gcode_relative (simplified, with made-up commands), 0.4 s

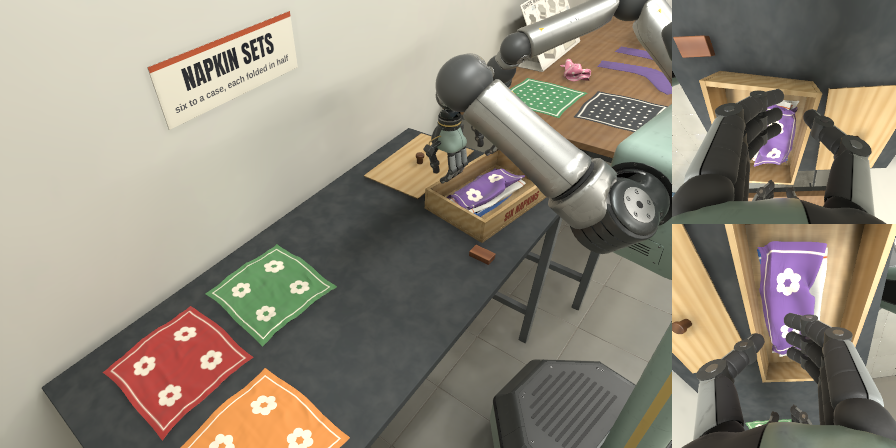R 552 -99 165, 0 0 -100, -100 0 0, 25, tips 0 -33 145, 23 9 147, 0 10 147, -23 9 147. L 554 95 166, 0 0 -100, 100 1 0, 24, tips 0 33 145, 23 -9 147, 0 -9 146, -23 -9 146. Base. Camera -149 983 934, 63 -44 -64, -63 -77 -9

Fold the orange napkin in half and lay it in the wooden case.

T1 G91 G1 X0.0 Y-0.2 Z0.2
T2 G91 G1 X0.1 Y-0.2 Z0.4
M100 (base) -9.1 85.8 0.8
